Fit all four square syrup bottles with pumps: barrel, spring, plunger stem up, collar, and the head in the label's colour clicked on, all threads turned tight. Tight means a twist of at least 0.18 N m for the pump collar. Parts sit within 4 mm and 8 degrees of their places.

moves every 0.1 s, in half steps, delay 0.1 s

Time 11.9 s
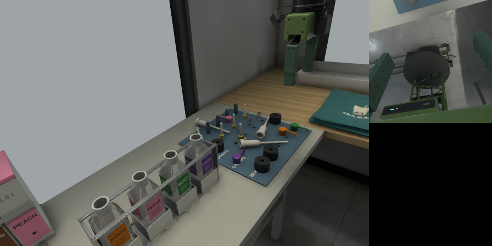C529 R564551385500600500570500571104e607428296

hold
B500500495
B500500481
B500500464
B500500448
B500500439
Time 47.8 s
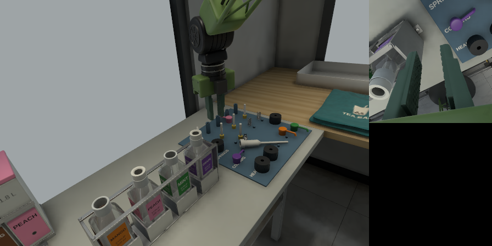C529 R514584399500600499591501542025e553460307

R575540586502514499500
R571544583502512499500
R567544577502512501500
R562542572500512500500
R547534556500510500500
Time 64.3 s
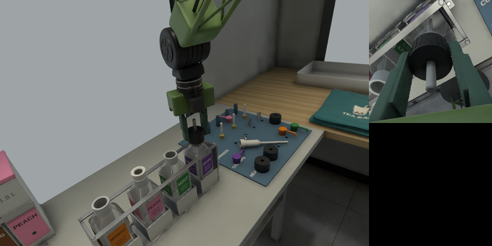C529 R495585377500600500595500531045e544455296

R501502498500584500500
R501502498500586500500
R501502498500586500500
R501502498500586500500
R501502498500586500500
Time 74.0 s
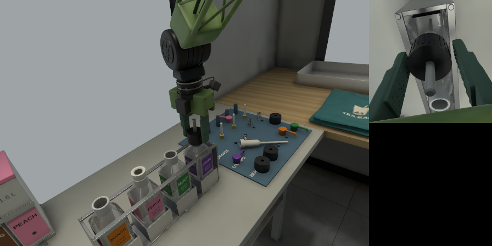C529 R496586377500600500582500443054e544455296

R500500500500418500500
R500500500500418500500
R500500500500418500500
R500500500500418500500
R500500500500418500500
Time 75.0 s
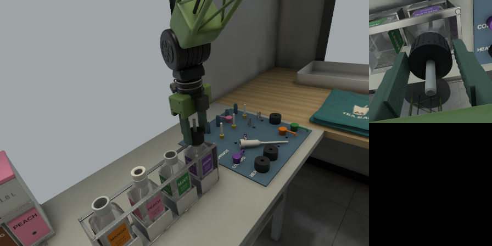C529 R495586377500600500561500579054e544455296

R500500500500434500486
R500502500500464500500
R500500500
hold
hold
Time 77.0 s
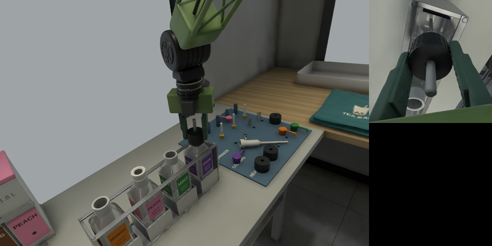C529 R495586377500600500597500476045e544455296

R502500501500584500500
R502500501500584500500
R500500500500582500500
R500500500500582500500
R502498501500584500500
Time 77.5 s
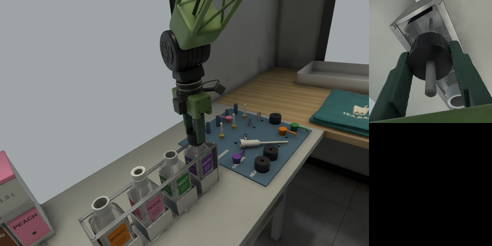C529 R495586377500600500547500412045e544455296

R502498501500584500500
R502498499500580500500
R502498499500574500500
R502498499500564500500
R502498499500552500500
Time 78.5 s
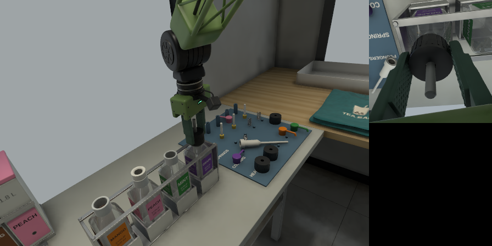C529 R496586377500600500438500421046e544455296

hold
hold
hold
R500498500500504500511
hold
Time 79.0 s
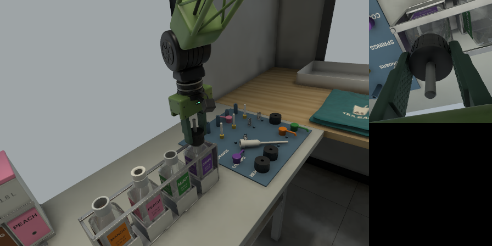C529 R496586377500600500427500431045e544455296

hold
hold
hold
hold
R500472500
R500442500500498500500
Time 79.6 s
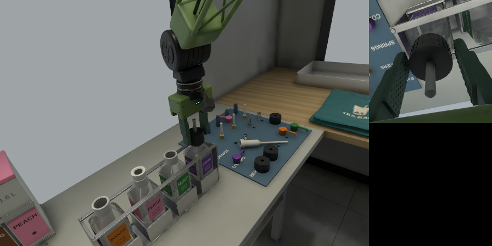C529 R496586377500600500426500432056e544455296

R502420501500496500500
R509422506500488500490
R529438516500466500500
R551462526500442500500
R563494535500430500500
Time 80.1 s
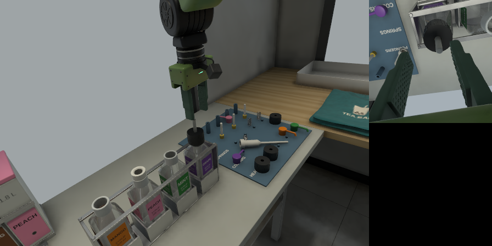C529 R500568379500600500440500420046e549449291

R565512536500428500500
R562530533500426500500
R556544531500426500500
R551556528500426500500
R545564524500424500500
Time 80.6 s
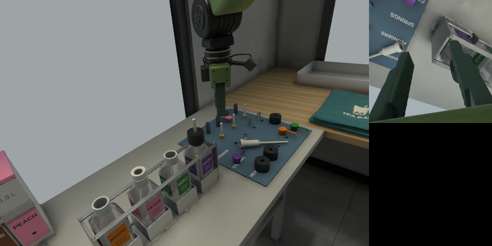C529 R516574388499600500503500400046e557451297

R538570520500422500500
R531572516500422500500
R526576513501424498500
R520578511502424501500
R513578507502426501500
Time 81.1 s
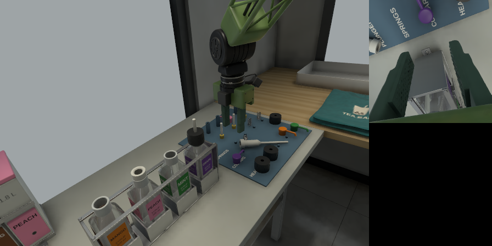C529 R525593393500600500567500426046e558458307

R509574504500430500500
R506560502500442500500
R504544501500458500500
R502522501500476500500
R500510500
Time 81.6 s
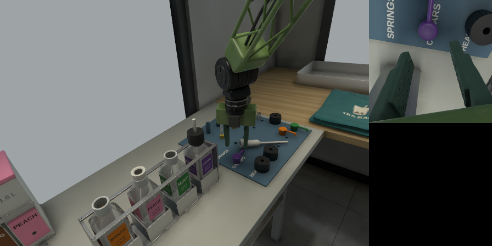C529 R526609394500600500595500470046e557466315

hold
hold
R502520509
R504542516502498501500
R502558515
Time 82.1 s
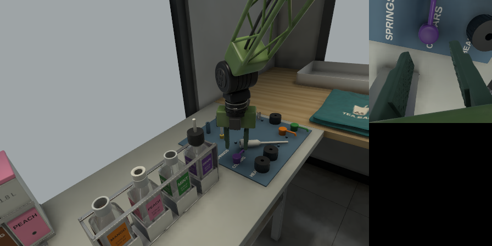C529 R527612395500600500596500471046e556467317

R500556506
R499548502
R500540500
R500520500
hold
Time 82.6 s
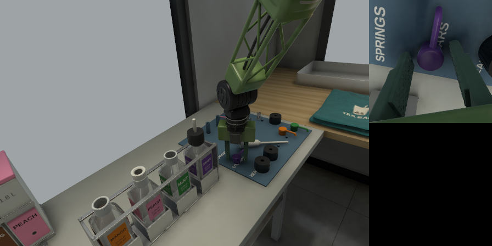C529 R527625396500600500596501472046e555475324

hold
R500500500500500500474
hold
hold
hold
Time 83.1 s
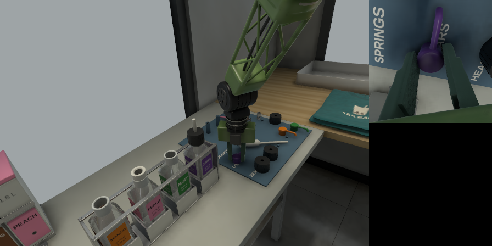C529 R527626396499600500596501472029e554476324

hold
hold
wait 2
R501476496500502500500
R503450490500508500500
R506430469500530500500
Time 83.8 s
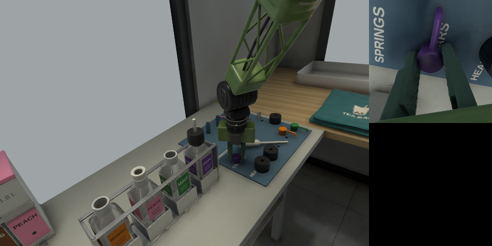C529 R527624396500600500596500472028e555475323

R507426448498554499500
R501416442498568499500
R488408449500570500500
R475404460501570498500
R465402468498570499500
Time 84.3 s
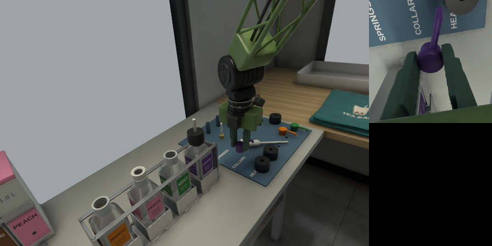C529 R528606386500600500577501436028e558459308

R457406476498572499500
R450408485500572500500
R440410493500570500500
R435418502500570500500
R428434514500568500500
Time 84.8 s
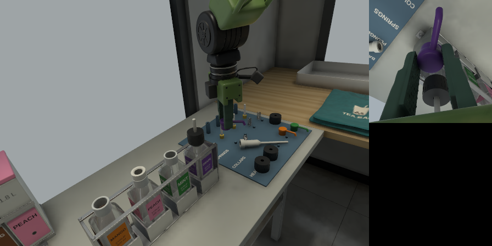C529 R515578379500600500515500401028e556448293

R428448523500562500500
R442470526499548502500
R459486522501532502500
R478498513502518501500
R491502504500506500500
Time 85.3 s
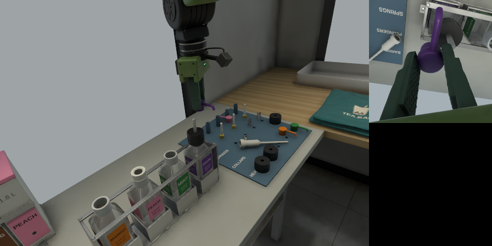C529 R499566384500600500467500406028e550451293

hold
hold
R493502480
R487504462501498498500
R487508462
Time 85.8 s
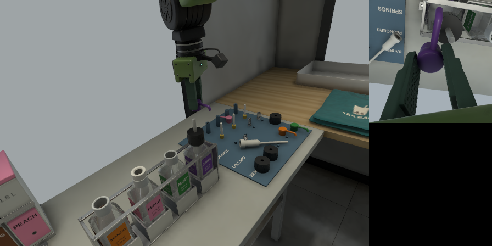C529 R498566383500600500464500407028e549451293

R493516478
R498522491498500499500
R499520498
R498522499
R500522500
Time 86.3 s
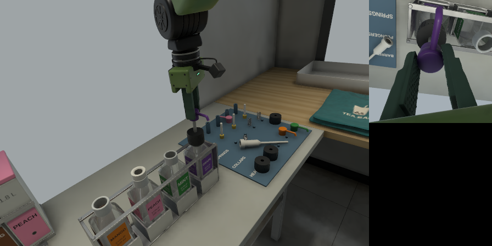C529 R496570377501600500465500406028e547450291

R500526500
R500528500
R500528500
R500526500
R500510500
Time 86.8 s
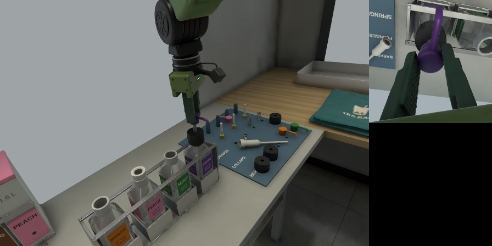C529 R496573377501600501465501406028e546451291

R500502500
hold
hold
R500502500500500500515
hold
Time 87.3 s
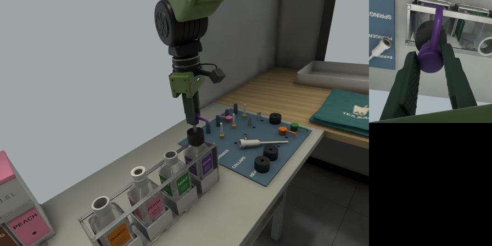C529 R496572377501600500465501406028e547451291

hold
hold
hold
hold
R500474500500496500500
R501448502500488500500
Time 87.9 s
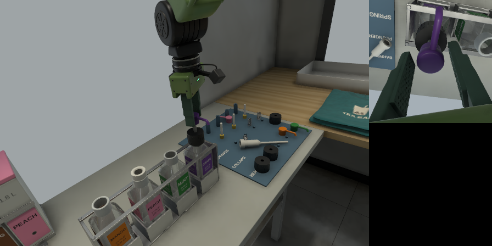C529 R496572377501600500465500406043e546451291

R502442515500472500500
R503462536498458499507
R506490557496444499500
R508514570496434501500
R508540572496428501500
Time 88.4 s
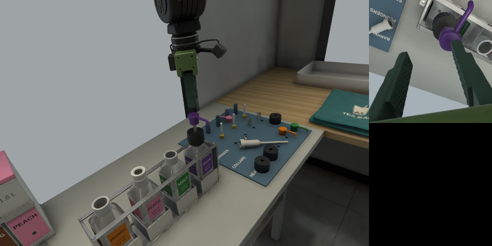C529 R496562384501600499495499400050e548451293

R507556568498424501500
R505566559497422503500
R506574555497422503500
R504578549497424503500
R503582542497424503500
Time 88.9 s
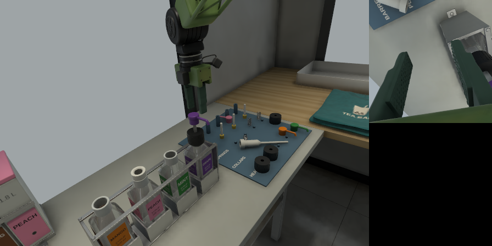C529 R498579403501600496566496425050e545466310

R504584538497422503500
R504586532498422506500
R503584528498426506500
R502576525498432506500
R501560519497446503500
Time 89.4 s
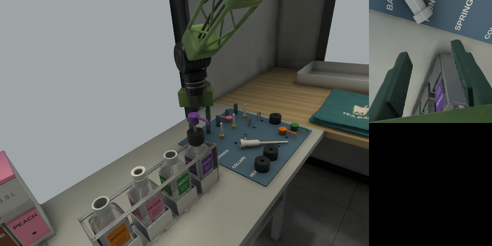C529 R499601412501600494599499484050e542480323

R501544511499462502500
R501522504499480502500
hold
hold
hold
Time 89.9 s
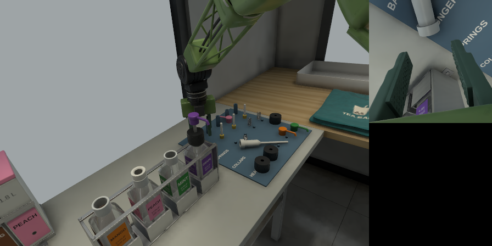C529 R499609414500600492600500508050e541487328

R498526506
R499552510
R500566508
R501560502
R499552502
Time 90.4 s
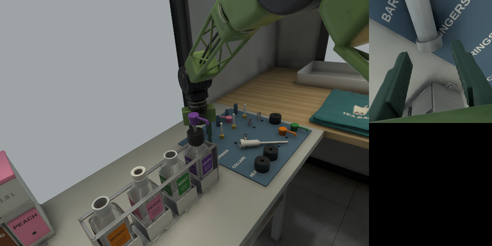C529 R499619415500600492600500508050e540492332

R499546502
R500524500
hold
hold
R500500500502500501477
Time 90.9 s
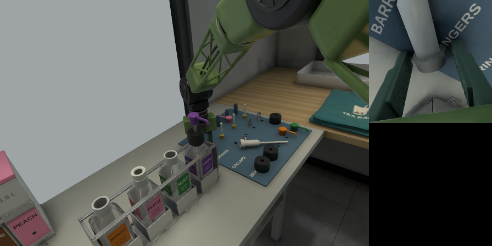C529 R499627415500600493600500508050e539497334

hold
hold
hold
hold
hold
R500500500500500500494
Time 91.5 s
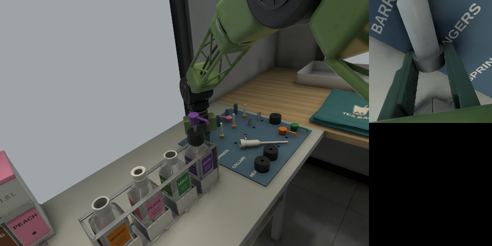C529 R499627415500600493600500508031e539496334

hold
hold
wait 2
R500472500498502499500
R497440495495504505500
R485408478483514518500
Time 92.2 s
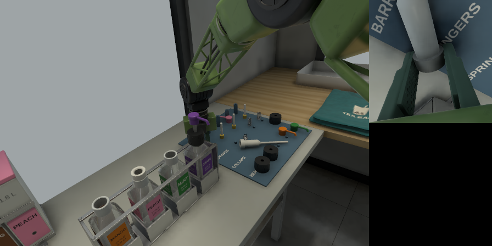C529 R499625415500600493600500507031e539496334

R473394460471526532500
R461386444463532540500
R454382432460534541500
R451386425460536541500
R450386423460536541500
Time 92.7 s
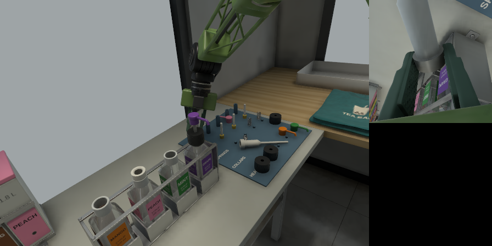C529 R493600406475593475596522486031e548483328

R446388422462536542500
R444392421463538540500
R447394420463540538500
R447396418463540538500
R445400417464540536500
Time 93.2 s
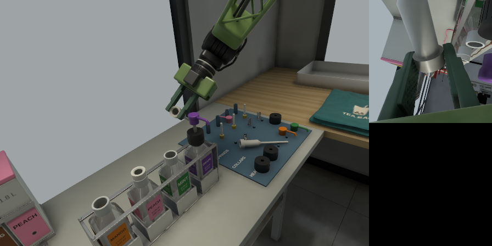C529 R478568383431563463569542441031e556466316

R445404417466542535500
R446410415467544533500
R446418414469544531500
R448428416472544530500
R449438418474544528500
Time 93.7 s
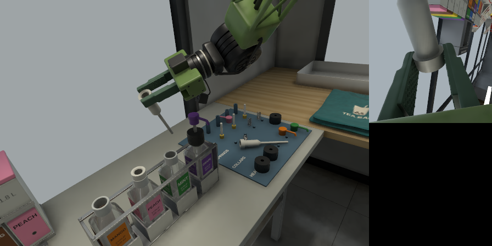C529 R465546363407531479532535412031e559448294

R452452421475542524500
R454466424478540521500
R457478427481538518500
R460492432481536516500
R463504437481536516500
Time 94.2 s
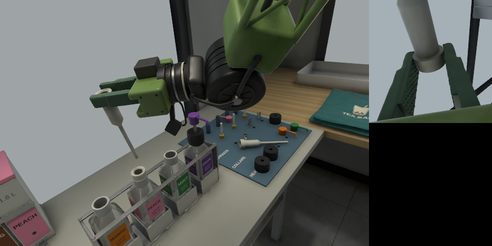C529 R451532340402507516485515402031e553437271

R469514444484532512500
R477518455489528510500
R486516474492518506500
R494510490
hold
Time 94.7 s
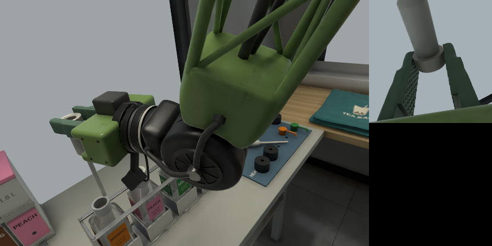C529 R444535327408501540460500408031e543435259

hold
hold
hold
R484510506
R472524511502502501500
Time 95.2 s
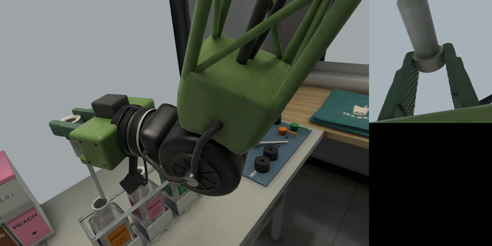C529 R443535327409501541459499409031e543435259

R477540510
R493548502
R502566501
R500586500
R500594500
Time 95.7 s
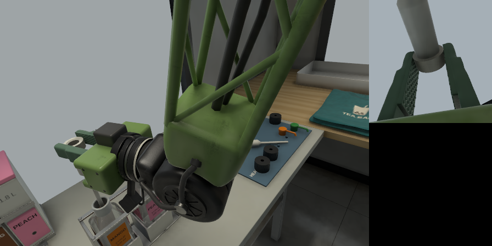C529 R440549328409500542458500409031e534442266

R500592500
R500578500
R498566499
R500558500
R500556500
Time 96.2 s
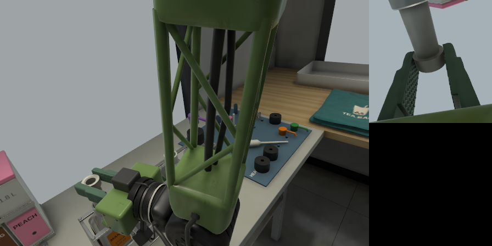C529 R440570328409500542458500409031e520457280

R500550500
R500540500
R500522500
hold
R500500500
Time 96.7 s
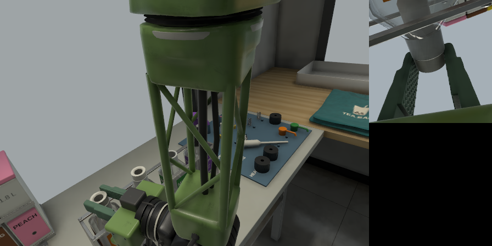C529 R440580328409500542458500409031e513466287

hold
R500500500500500500514
hold
hold
hold
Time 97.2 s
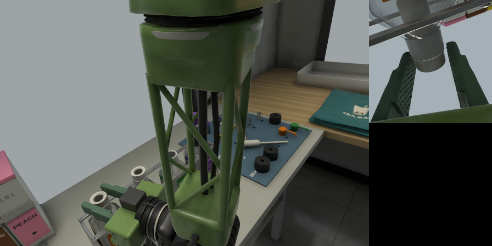C529 R440580328409500542458500409045e513466287

hold
hold
R500472500
R503444503498496499500
R521426516490482499500
R536432534480468499497
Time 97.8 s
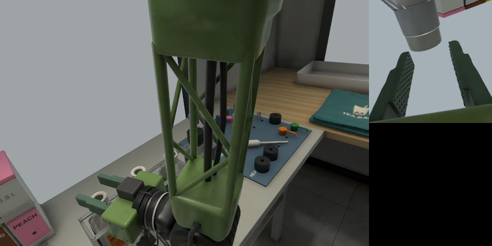C529 R440572328408501539461499408045e517461284

R552440545476464496500
R556454546477462492500
R560464549478462488500
R563470552481464485500
R564474554484466483500
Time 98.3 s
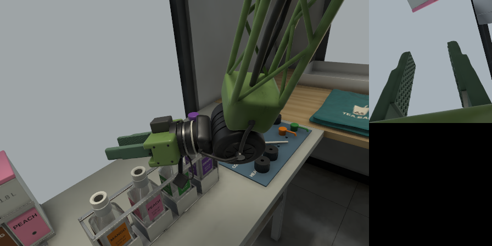C529 R454559340401512506492481402042e544450289

R569482559485468478500
R576488563486468474500
R584490567490470468500
R588500575491472463500
R593504578496474460500
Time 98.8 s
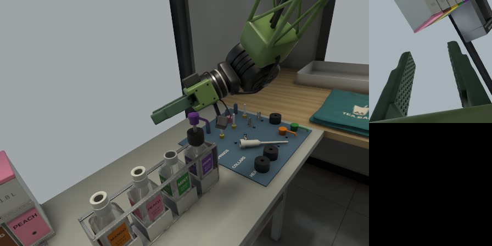C529 R474555358409534476513468406042e561450297

R596516585501478457500
R598526585506482454500
R598536585510486453500
R595548587515490452500
R591558586519494451500
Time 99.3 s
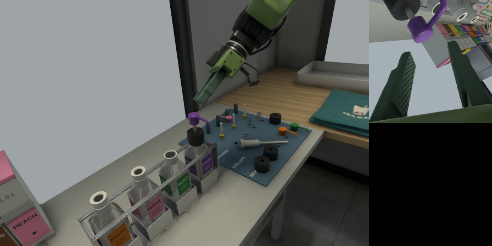C529 R500561381435567465514466407042e569456308

R588570583525498453500
R582584581530500456500
R575594576533502459500
R567604569535504460500
R557610560539506463500
